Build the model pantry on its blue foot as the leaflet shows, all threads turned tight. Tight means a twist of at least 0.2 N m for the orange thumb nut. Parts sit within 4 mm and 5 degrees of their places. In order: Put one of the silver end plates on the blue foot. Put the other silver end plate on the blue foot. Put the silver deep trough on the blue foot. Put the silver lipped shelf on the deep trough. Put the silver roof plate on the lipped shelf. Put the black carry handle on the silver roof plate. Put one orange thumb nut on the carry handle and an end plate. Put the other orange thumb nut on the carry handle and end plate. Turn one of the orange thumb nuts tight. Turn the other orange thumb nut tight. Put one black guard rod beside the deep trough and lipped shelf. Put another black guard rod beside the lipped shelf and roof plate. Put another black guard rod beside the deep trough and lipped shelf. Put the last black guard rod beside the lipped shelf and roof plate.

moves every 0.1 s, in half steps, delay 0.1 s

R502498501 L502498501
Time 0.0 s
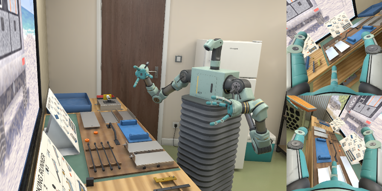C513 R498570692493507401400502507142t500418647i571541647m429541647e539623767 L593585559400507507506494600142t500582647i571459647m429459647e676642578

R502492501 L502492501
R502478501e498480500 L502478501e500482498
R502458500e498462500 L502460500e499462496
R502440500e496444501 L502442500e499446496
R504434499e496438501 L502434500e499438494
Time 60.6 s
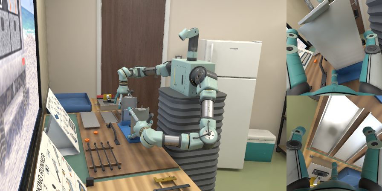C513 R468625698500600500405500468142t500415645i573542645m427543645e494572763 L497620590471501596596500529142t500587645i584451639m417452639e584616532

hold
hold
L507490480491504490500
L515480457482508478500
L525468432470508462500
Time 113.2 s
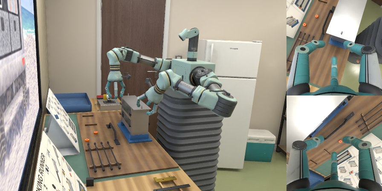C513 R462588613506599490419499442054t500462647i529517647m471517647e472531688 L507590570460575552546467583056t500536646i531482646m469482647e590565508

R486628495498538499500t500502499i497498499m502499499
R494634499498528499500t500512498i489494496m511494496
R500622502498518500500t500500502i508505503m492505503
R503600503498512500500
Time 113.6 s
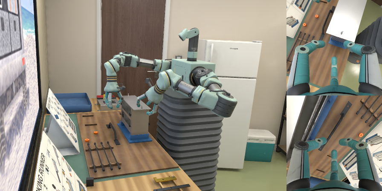C513 R458606611505599488407500463036t500469645i520512644m479512644e470541687 L507590570460575552546467583056t500536646i531482646m469482647e590566508

R503562503498508500500
R503532503t500498500m496502501
hold
hold
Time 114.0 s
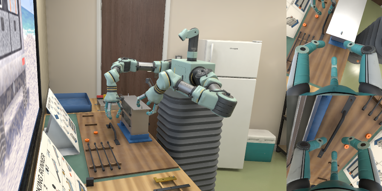C513 R458619611504599487405500469046t500469647i527516647m473516647e469549687 L507590570460575552546467583056t500536646i531482646m469482647e591565508

hold
hold
Re501496496
Re504474489
Re507448480
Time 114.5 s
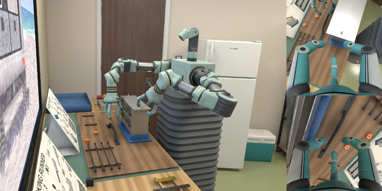C513 R458620611504599487405500469047t500468646i527516647m473516647e469549687 L507590570460575552546467583056t500536646i531482646m469482647e591565508

Re511438477
Re514434472
Re515440470
Re519440467
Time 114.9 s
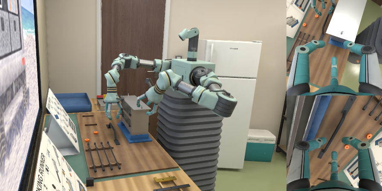C513 R458620611504599487405500469047t500468646i527516647m473516647e471540684 L507590570460575552546467583056t500536646i531482646m469482647e591565508

Re520446464
Re519456469
hold
hold
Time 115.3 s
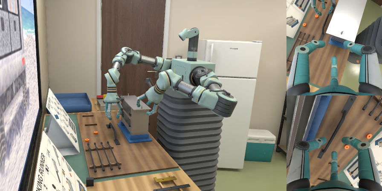C513 R458620611504599487405500469047t500468646i527516647m473516647e474530680 L507590570460575552546467583056t500536646i531482646m469482647e591565508

hold
hold
R501526504e490536500
R501554504e482568504
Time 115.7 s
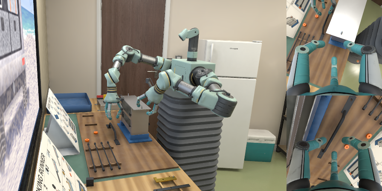C513 R458620611504599487405500469047t500468646i527516647m473516647e474529679 L507590570460575552546467583056t500536646i531482646m469482647e590565508

R503582503e479594505
R500590502
R500584502
R500568502498500500500
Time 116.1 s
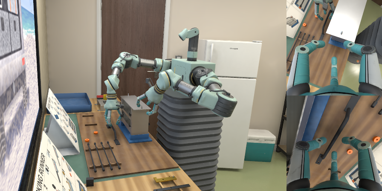C513 R458632611504599487405500469047t500468646i527516647m473516647e472540680 L507590570460575552546467583056t500536646i531482646m469482647e591565508

R505542503
R503520503
hold
hold
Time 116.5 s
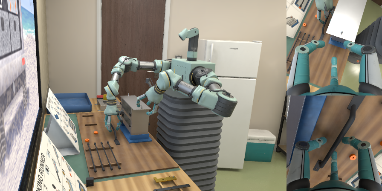C513 R458640611504599487405500469047t500468646i527516647m473516647e471547679 L507590570460575552546467583056t500536646i531482646m469482647e591565508

hold
Rt500504500i496498500m504498500
Ri496497500
Rt500504500i496497500m504498500
Rt500504500i496497500m504497500
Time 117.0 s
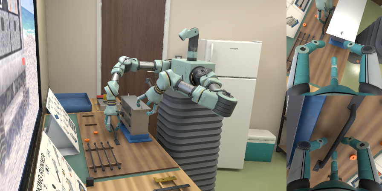C513 R458640611504599487405500469040t500472646i524514647m476514647e471547679 L507590570460575552546467583056t500536646i531482646m469482647e591565508

Rt500504500i495497500m504497500
Rt500504500m504497500
Rt500504500i495498500m504498500
Rt500504500i495498500m505498500
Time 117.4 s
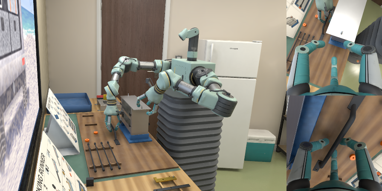C513 R458640611504599487405500469030t500476646i520511647m480511647e471547679 L507590570460575552546467583056t500536646i531482646m469482647e591565508

Rt500504500i495497500m505498500
Rt500504500i495497500m505498500
Rt500504500i495497500m504497500
Rt500504500i495497500m504497500
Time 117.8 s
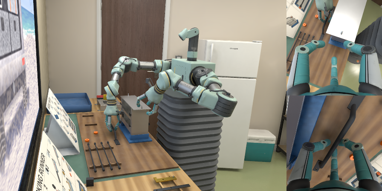C513 R458640611504599487405500469019t500481646i514508647m485509647e471547679 L507590570460575552546467583056t500536646i531482646m469482647e591565508

Rt500504501i495497500m504497500
Rt500504501i495497500m505497500
Rt500505500i495497500m505497500
Rt500506500i495497500m505497500
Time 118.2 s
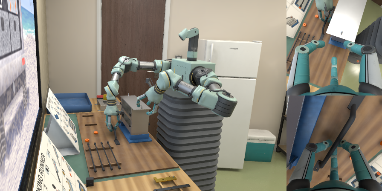C513 R458640611504599487405500469008t500486647i509505647m490506647e471547679 L507590570460575552546467583056t500536646i531482646m469482647e591565508

Rt500506499i495497499m505497499
Rt500505499m505497499
Rt500505497i492496495m507496496
Rt500515491i480488485m519490486
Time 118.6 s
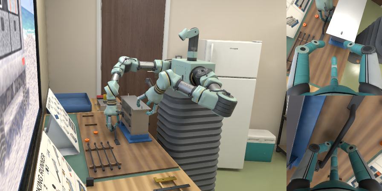C513 R458640611504599487405500469000t500491647i506504648m493504647e471547679 L507590570460575552546467583056t500536646i531482646m469482647e591565508

Rt500523484i470482473m529484474
Rt500525482i467481469m531483470
Rt500524483i468482470m530483472
hold
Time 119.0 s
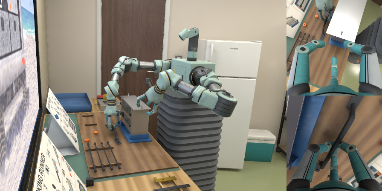C513 R458640611504599487405500469000t500493645i505502646m495502645e471547679 L507590570460575552546467583056t500536646i531482646m469482647e591565508

hold
R502484501
R502466501
R502442501
R503422503
